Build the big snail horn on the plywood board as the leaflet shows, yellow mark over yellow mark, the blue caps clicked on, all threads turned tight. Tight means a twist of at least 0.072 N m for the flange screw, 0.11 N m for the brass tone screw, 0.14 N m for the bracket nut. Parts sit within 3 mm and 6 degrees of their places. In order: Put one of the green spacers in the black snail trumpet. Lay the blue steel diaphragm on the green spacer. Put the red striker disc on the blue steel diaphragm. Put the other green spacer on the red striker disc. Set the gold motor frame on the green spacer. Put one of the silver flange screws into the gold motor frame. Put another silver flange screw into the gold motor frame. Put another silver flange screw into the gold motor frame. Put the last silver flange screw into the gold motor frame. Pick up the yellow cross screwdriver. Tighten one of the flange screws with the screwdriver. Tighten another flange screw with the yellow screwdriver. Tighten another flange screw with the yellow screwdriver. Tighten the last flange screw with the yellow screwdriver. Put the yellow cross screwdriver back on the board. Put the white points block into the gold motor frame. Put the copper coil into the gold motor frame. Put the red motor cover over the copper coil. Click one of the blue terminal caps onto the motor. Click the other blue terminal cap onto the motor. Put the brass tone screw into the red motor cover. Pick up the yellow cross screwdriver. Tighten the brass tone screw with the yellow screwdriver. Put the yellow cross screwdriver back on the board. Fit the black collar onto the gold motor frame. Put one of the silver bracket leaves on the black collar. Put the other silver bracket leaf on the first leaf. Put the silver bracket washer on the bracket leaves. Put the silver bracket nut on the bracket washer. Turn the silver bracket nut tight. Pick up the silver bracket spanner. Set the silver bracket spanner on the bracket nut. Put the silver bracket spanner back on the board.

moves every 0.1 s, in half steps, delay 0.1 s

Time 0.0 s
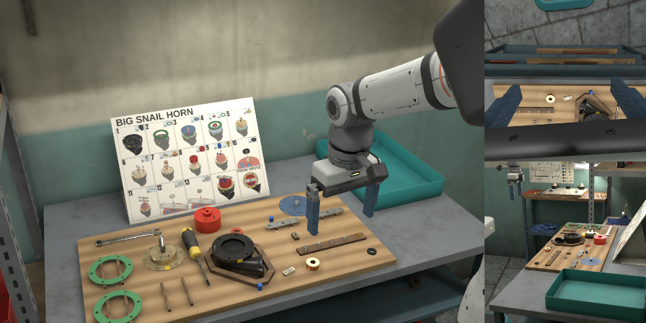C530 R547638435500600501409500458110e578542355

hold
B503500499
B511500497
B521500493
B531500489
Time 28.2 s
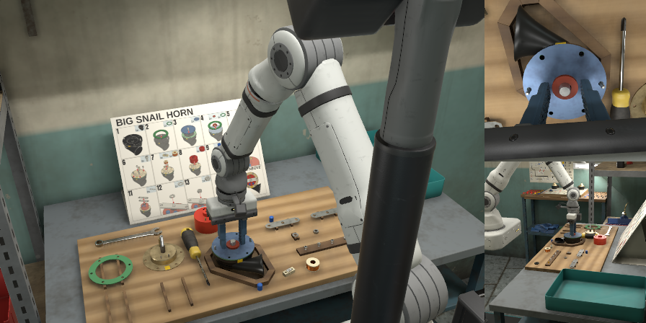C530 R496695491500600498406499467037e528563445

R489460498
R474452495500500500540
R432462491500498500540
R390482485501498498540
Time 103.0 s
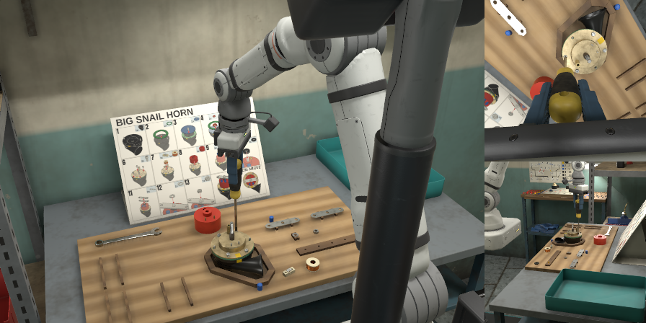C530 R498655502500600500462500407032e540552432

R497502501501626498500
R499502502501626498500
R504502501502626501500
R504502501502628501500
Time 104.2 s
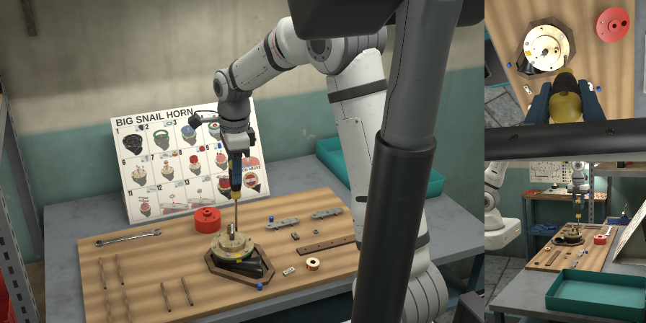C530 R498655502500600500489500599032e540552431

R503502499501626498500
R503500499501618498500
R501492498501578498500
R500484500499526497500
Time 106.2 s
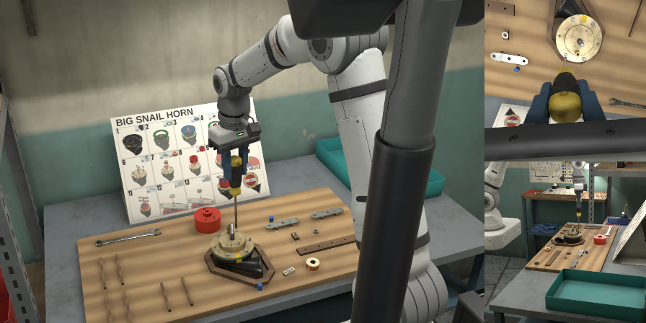C530 R498653502500600500424500435032e540552431

R502500501499374502500
R502500501499374502500
R504500501501374503500
R499500497502374501500
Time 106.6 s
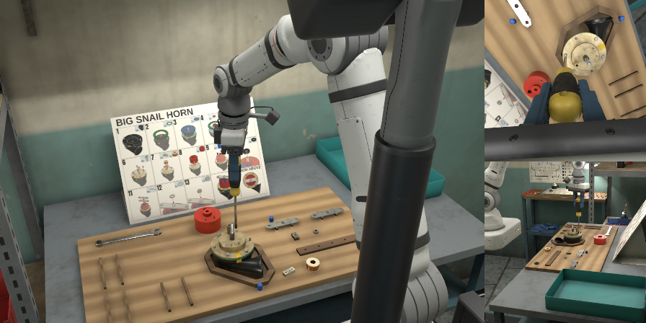C530 R498653502500600500502500400032e540552431

R501498498502374501500
R497500501500380500500
R499508502500422500500
R500516500500468500500
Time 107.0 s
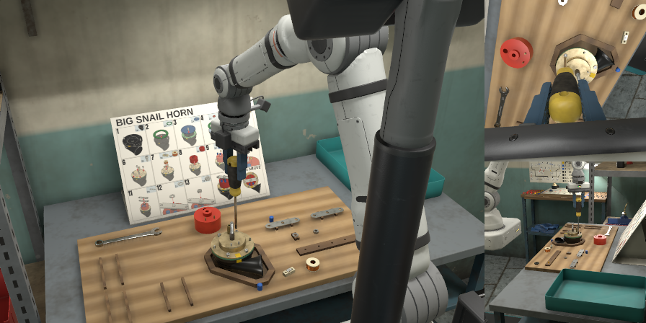C530 R498653502500600500576500435032e540552431

R501514498
hold
hold
R500502500500548500500
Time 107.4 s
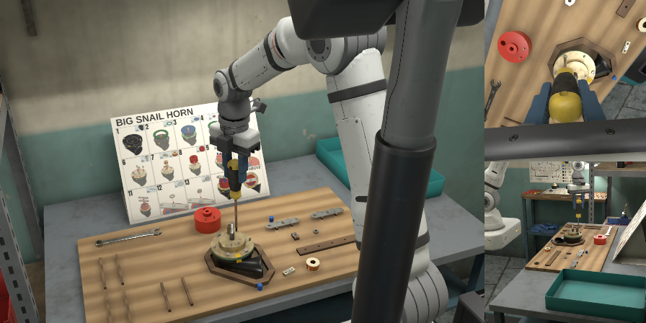C530 R498655502500600500579500439032e540552432

R500502500500598500500
R502502501500626500500
R502502501500628500500
R502502501500628500500
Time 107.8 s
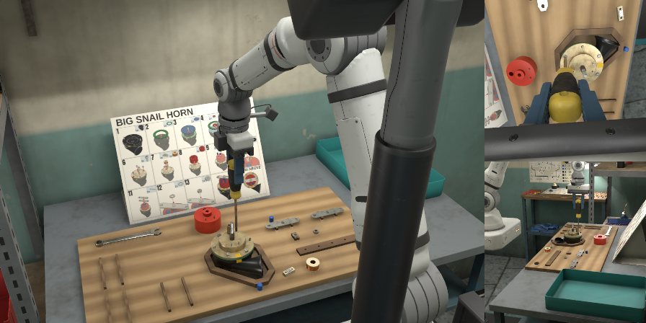C530 R499655502500600500527500404032e540552432

R502502501500626500500
R499502502501626498500
R499502502501628498500
R499502502501628498500
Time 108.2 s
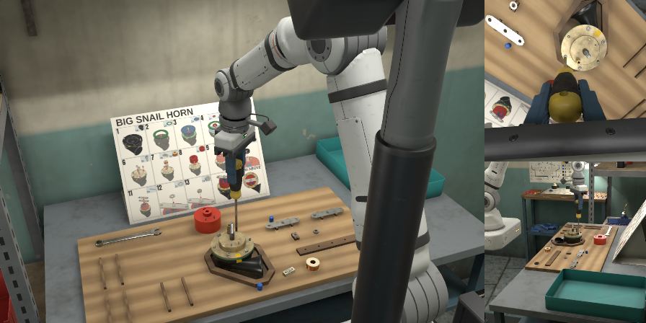C530 R499655502500600500444500417032e540552432

R500502500503628499500
R500502500503628499500
R501502503501628498500
R501502503501626498500
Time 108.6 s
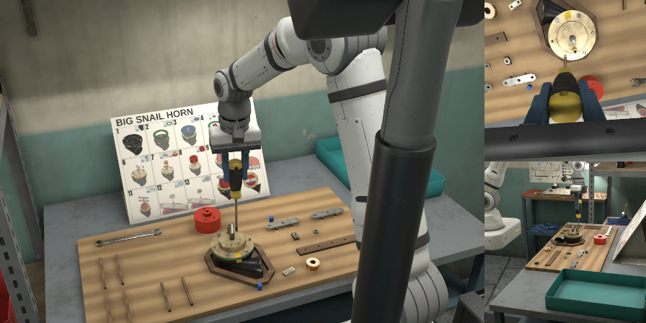C530 R498655502500600500400500492032e540552432

R501502503501626498500
R502502501501626498500
R503502502501626498500
R502502501501626498500
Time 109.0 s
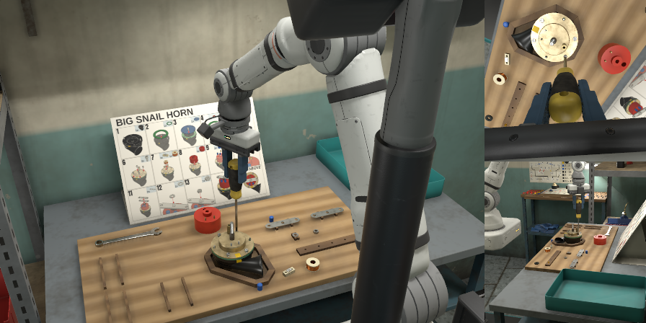C530 R498655502499600499430500572032e540552432

R500502500502628497500
R501502498502628497500
R501502503499626497500
R501502503499626497500
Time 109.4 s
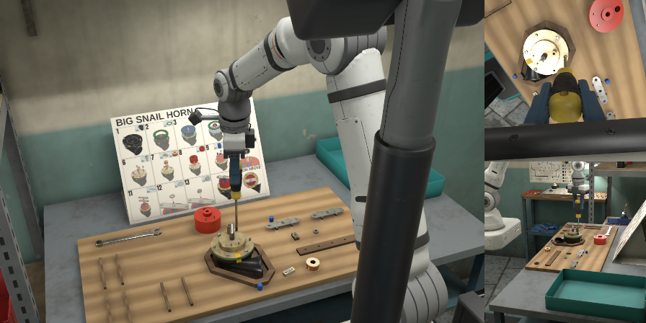C530 R498655502499600500512500599032e540552432

R502500501499618497500
R503492499501578498500
R501484498501524498500
R499484497501456498500
